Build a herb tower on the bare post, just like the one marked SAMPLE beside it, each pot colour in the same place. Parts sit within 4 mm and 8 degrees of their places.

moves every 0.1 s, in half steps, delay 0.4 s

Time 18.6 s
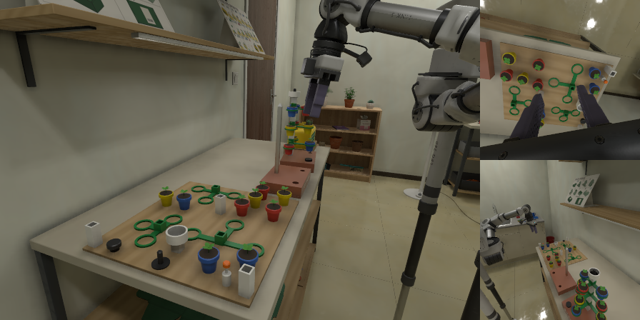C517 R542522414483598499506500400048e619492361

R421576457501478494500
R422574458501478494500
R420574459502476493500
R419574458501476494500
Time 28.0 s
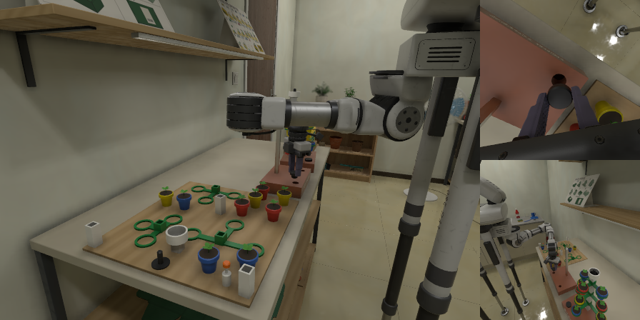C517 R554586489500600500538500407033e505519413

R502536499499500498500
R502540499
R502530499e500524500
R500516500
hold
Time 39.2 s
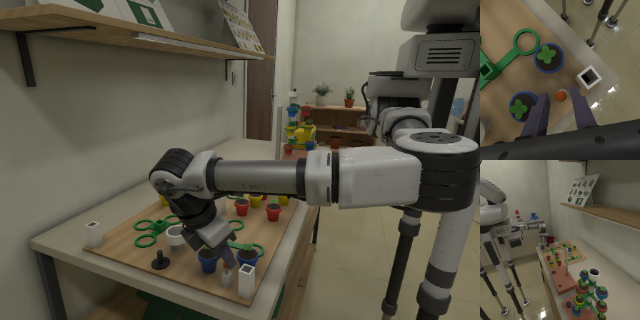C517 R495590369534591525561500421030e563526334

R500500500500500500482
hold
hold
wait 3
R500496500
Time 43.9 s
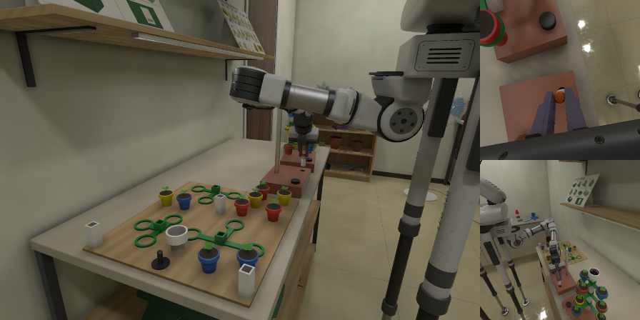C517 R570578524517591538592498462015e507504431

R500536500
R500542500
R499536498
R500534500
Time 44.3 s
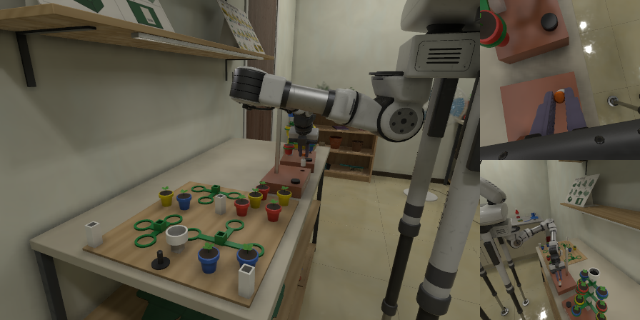C517 R570578525517590539593499462015e507505431

R500536500
R500534500
R502526499
R502514499
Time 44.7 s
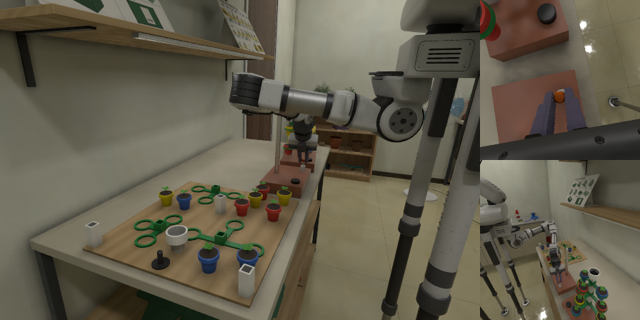C517 R570585525517590539593499462015e506509432

hold
hold
R500500500500500500525
hold
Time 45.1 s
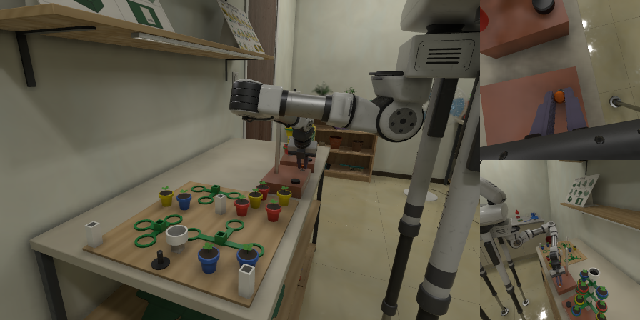C517 R570592525517590539593499462015e506513433

hold
hold
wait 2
R499496498
R494476489
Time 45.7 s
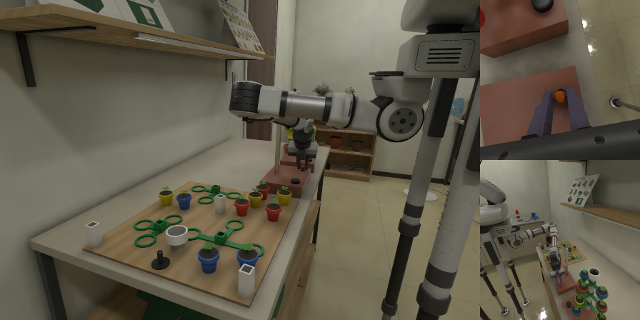C517 R570592525517590540593499462028e506513433

R489452478500498500500
R482428466
R476414453503500500500
R463416440504504499500
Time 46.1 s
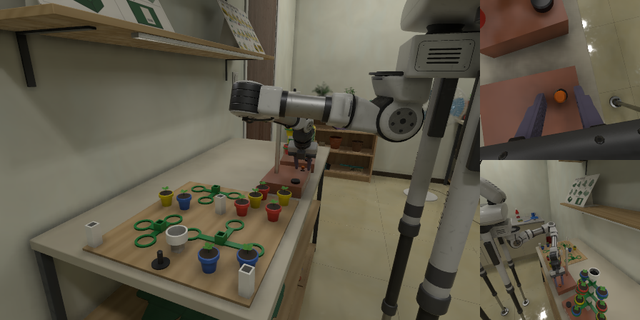C517 R570592524517590539593499462040e506513433

R452430431506506498500
R438456426506506495500
R430480422508506494500
R425504421511508494500
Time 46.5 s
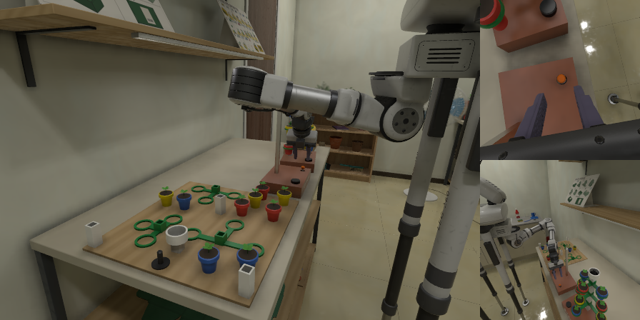C517 R566577516516590541593500463040e506505422

R424518424511510494500
R424526427511510494500
R422526428511510494500
R419524428511510494500
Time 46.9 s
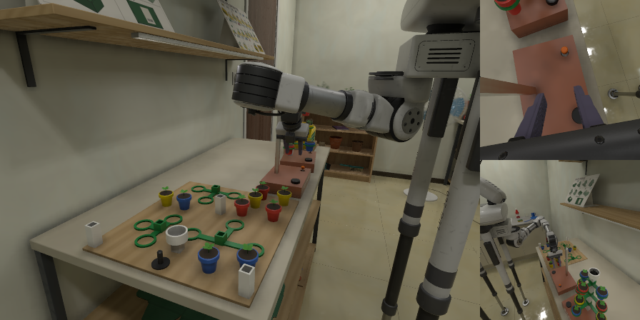C517 R553569501521587545591499459040e510503394

R416518430511510494500
R414516431509510496500
R413514433508508494500
R413514433506506495500
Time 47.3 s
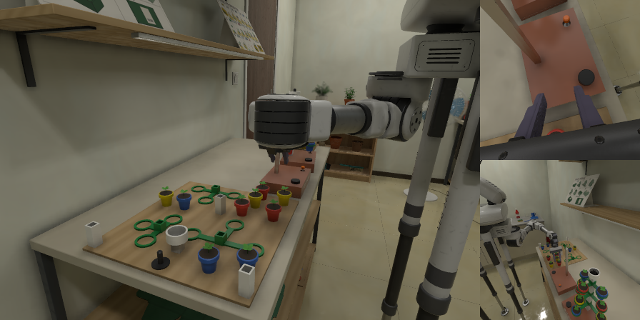C517 R537574486528582550588499453040e519516369

R413514433506506495500
R411516434506506498500
R411518434505506496500
R412518435503504498500
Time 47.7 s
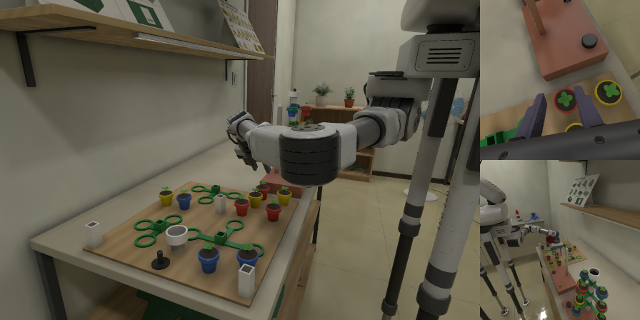C517 R517577471535576554585499447040e531530355

R416518437503504498500
R429514448503504498500
R446512460
R472508479
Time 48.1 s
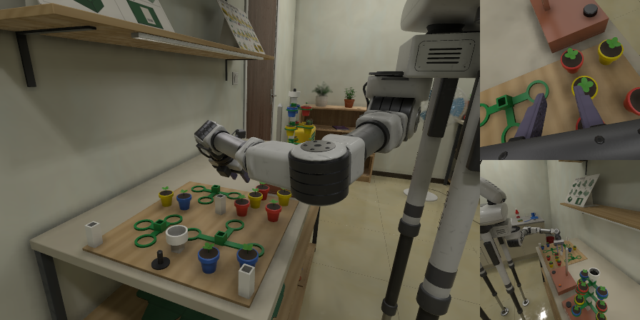C517 R501580459538573556583499444040e533534353

hold
hold
R500500500
R500504500
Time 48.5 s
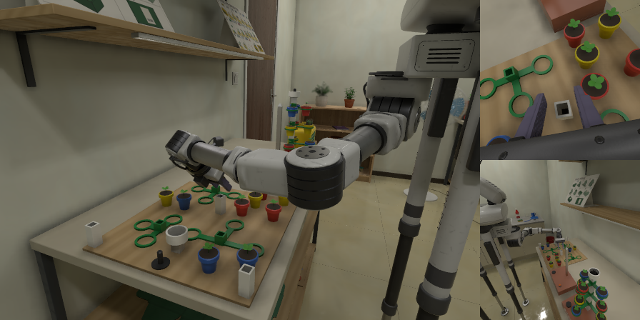C517 R488582449541572557582499442040e532537355

R500522500
R498544501501498502500
R498556501
R500552500
R500532500
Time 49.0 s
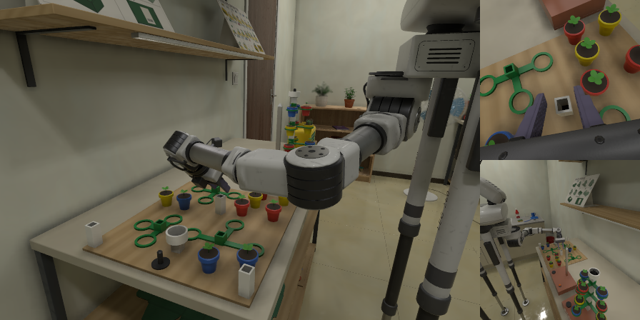C517 R488583449540572556582499442040e532537355

R500514500
hold
hold
R500498500500500500481
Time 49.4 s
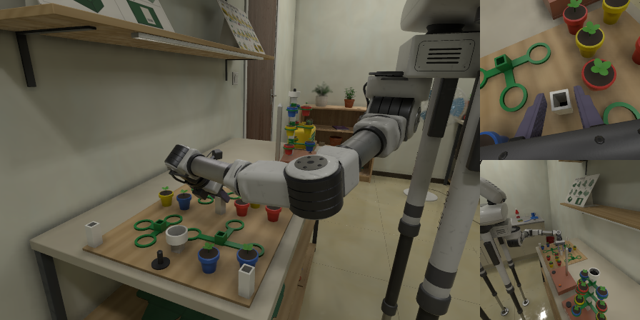C517 R487593449540572557582500443040e532543356

hold
hold
hold
hold
hold
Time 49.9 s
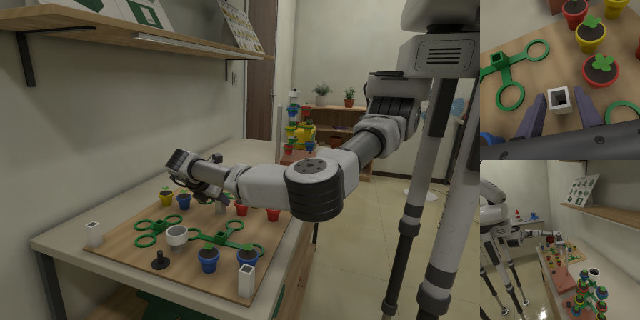C517 R487594449539572557582500443040e532543356

R500496500
R500476500500498500500
R504450505
R517428523500496500500
R531418542
